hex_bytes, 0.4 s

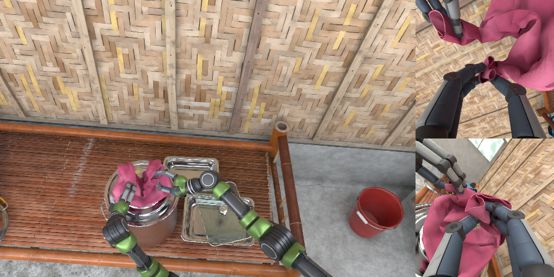R -120 1317 773, -93 2 37, 25 -70 67, 0, tips 0 -2 145, 12 4 147, -12 6 148. L -218 1336 735, 21 7 98, -49 87 4, 0, tips 0 6 146, 12 -7 148, -12 -5 147. Camera 1783, 6 80 60, 100 -7 0

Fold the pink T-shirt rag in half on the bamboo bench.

81B76D7C286B855594FFF8008008008008008008008008008978A376E7F284B621FFF800800800800800800800800800
